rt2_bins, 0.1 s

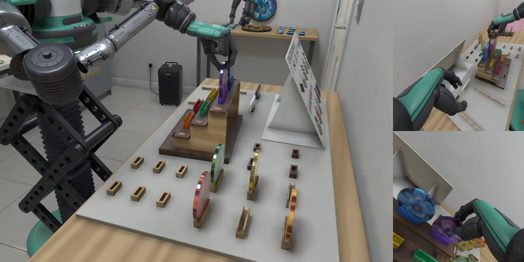R 558 -1 265, 33 2 -94, 93 16 33, 8, tips 15 34 125, 24 58 125, 6 56 125, -10 43 56, -22 42 51. L 501 429 315, -22 -31 -92, -82 57 0, 40, tips 15 -19 125, 23 -74 125, 6 -74 125, -10 -40 66, -22 -39 59. Base. Camera 751 -827 501, -28 84 -46, 95 31 1

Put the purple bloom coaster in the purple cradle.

0 128 125 137 128 128 128 203 129 123 127 128 133 128 128 136 127 128 128 131 127 127 130 128 128 128 128 128 128 148 128 128 128 128 128 128 128 128 128 128 128 128 128 128 128 128 128 128
